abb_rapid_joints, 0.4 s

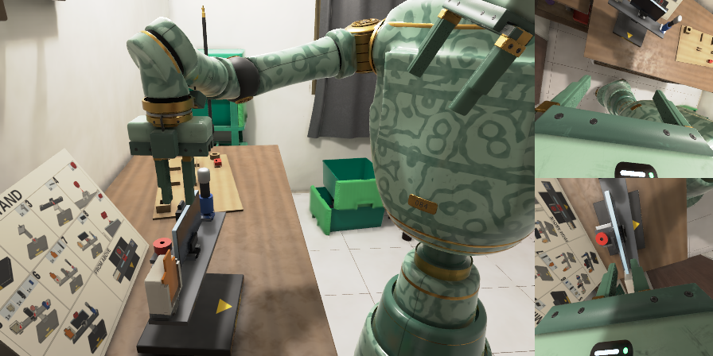R joints 82 22 -61 70 120 -136 44, 577 -176 1052, 0 -1 -100, -74 67 0, 24. L joints 107 42 -63 131 -107 106 29, 336 84 1230, 21 -38 -90, -55 -81 21, 110. Torso joints 366. Base. Camera 791 314 1302, -57 -72 -39, -78 63 0
T_ROB_R: MoveAbsJ [81.7,22.2,-61.2,69.5,120.1,-136.4,44.4], vmax, fine, tool0;
T_ROB_R: g_MoveTo 24.4;
T_ROB_L: MoveAbsJ [107.2,42.2,-63.0,131.1,-107.5,106.1,28.8], vmax, fine, tool0;
T_ROB_L: g_MoveTo 110.0;
Set_torso [366.3];
Set_base [0.0,0.0,0.0];

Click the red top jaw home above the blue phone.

T_ROB_R: MoveAbsJ [84.6,22.2,-62.4,68.7,123.8,-138.2,45.9], vmax, fine, tool0;
Set_base [0.1,0.1,0.0];
